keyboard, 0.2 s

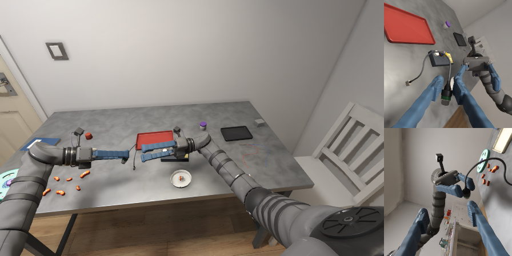R -180 487 487, -92 -11 -38, -25 91 34, 75. L -270 507 498, 81 41 43, 58 -68 -45, 19. Camera 641, 0 60 80, 100 0 0

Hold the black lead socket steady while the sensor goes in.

R> d16 r5 w4 L> a1 f15 w8 i8 e8 j12 x19
